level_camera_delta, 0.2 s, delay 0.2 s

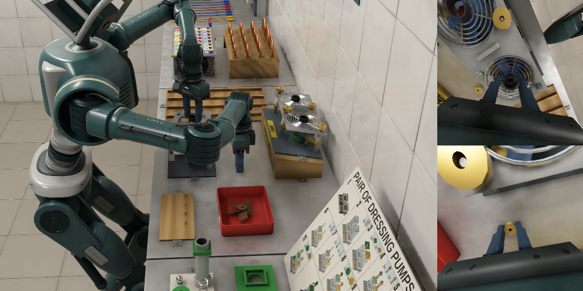R 62 925 1453, 1 100 -1, -6 1 100, 24. L -82 846 1628, 0 100 1, -75 0 67, 38. Base. Camera 942, 0 51 86, 100 0 0

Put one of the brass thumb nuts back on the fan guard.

R500490500500498500476 L500491500500500500503
